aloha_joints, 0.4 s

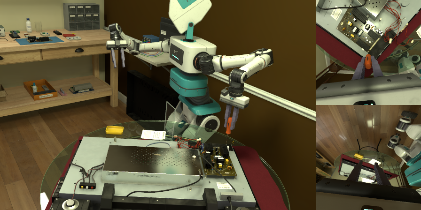R joints 71 40 -40 94 -80 101 143, 480 -133 308, 0 57 -82, -100 -1 0, 46. L joints 66 140 -75 112 -74 83 0, 105 608 213, 0 1 -100, 44 -90 -1, 23. Torso joints 304. Base. Camera 923 1664 888, -34 -84 -42, -94 35 6
[1.154, 2.435, -1.307, 1.948, -1.289, 1.442, -0.004, 0.18, 1.240, 0.690, -0.700, 1.632, -1.392, 1.763, 2.491, 0.36, 0.304, 0.000, 0.000, 0.000]

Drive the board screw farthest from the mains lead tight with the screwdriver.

[1.256, 2.413, -1.331, 1.944, -1.346, 1.509, -0.886, 0.00, 1.242, 0.688, -0.701, 1.631, -1.393, 1.763, 2.493, 0.36, 0.304, 0.000, 0.000, 0.000]
